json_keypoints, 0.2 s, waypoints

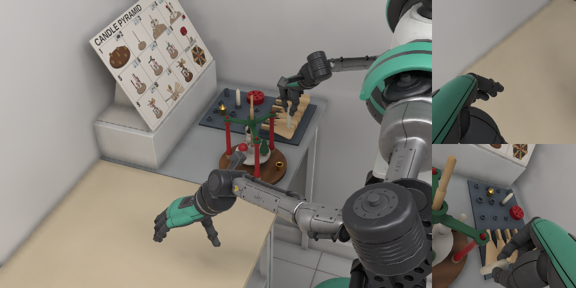R 337 -223 177, 1 -1 -100, 75 -66 1, 2, tips 15 33 124, 16 56 126, 7 45 63, -10 43 56, -22 42 51. L 406 358 227, -1 0 -100, -100 0 1, 96, tips 15 12 123, 21 -106 124, 4 -106 125, -13 -107 122, -28 -104 102. Base. Camera 45 1028 1075, 31 -72 -62, -93 -35 -6
{"right": {"points": [336.6, -222.4, 296.7, 329.0, -216.0, 176.6, 345.9, -230.7, 176.9], "thumb": [15.0, 33.1, 124.1], "index": [16.0, 56.2, 125.7], "middle": [6.8, 44.8, 62.8], "ring": [-9.9, 42.8, 55.6], "little": [-21.7, 41.8, 50.5]}, "left": {"points": [406.5, 358.9, 346.8, 347.7, 358.4, 227.1, 463.7, 358.4, 226.4], "thumb": [15.0, 12.0, 123.1], "index": [21.1, -105.6, 124.2], "middle": [4.0, -106.2, 125.3], "ring": [-12.5, -106.9, 121.5], "little": [-28.1, -104.4, 102.2]}, "base": [0.0, 0.0, 0.000]}

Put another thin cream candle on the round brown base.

{"right": {"points": [339.7, -166.5, 286.5, 332.6, -160.1, 166.4, 347.7, -173.7, 166.5], "thumb": [16.1, 44.5, 120.9], "index": [18.0, 43.6, 121.0], "ring": [-10.0, 43.1, 55.4], "little": [-21.0, 41.0, 51.1]}, "left": {"points": [406.5, 358.9, 346.7, 347.7, 358.4, 227.1, 463.7, 358.4, 226.3]}}
